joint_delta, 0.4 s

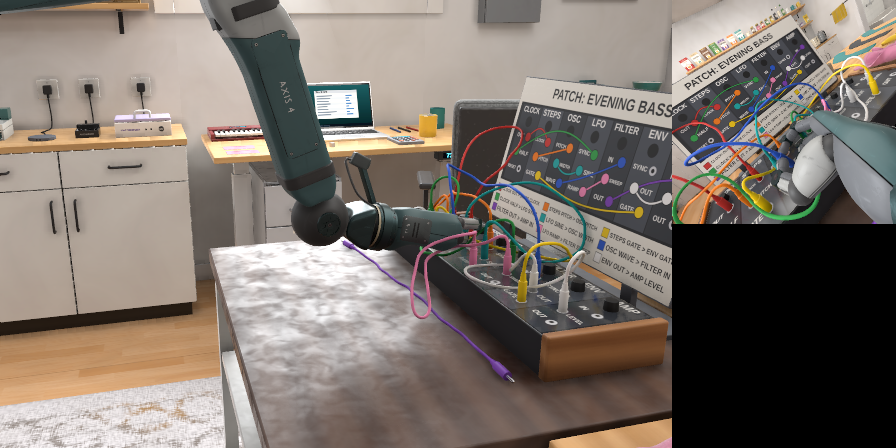R joints 19 69 94 -58 84, 734 -190 904, 91 33 -26, 32 -95 -7, 0, tips 16 37 106, 22 55 108, 6 45 63. Torso joints 705. Camera -10 -821 1188, 61 75 -28, 78 -63 -1

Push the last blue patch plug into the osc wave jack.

R499522490465519500t502510495i499490494m500499501
